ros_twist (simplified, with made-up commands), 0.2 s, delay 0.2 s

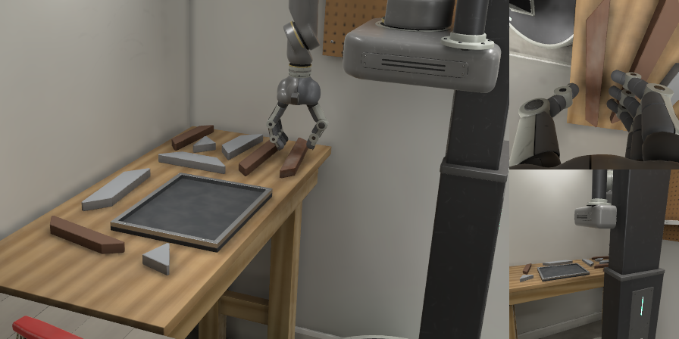R 373 -266 60, 0 0 -100, 99 15 0, 54, tips 0 -40 176, 30 37 178, 0 37 178, -30 37 178. Camera -153 1428 639, 33 -87 -35, -93 -36 3

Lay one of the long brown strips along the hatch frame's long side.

twist: {linear: {x: -0.001, y: -0.010, z: -0.065}, angular: {x: 0.00, y: 0.00, z: 0.00}}
gripper: {position: 0.045}
thumb: {thumb_x: 0.000, thumb_y: 0.026, thumb_z: 0.000}
index: {index_x: 0.000, index_y: -0.025, index_z: 0.000}
middle: {middle_x: 0.000, middle_y: -0.026, middle_z: 0.000}
ring: {ring_x: 0.000, ring_y: -0.026, ring_z: 0.000}
